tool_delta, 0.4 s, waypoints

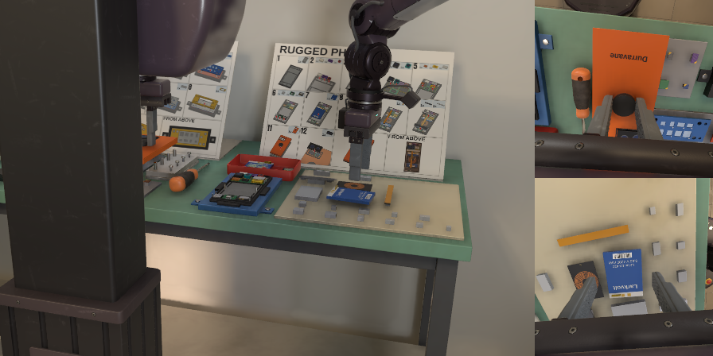R 187 358 1153, 0 100 0, -35 0 -94, 70. L -245 330 1230, 0 100 0, -97 0 24, 28. Base. Camera 1283, 1 31 95, 100 -2 0

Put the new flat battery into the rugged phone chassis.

R500500545 L500500500500500500472 B500500500
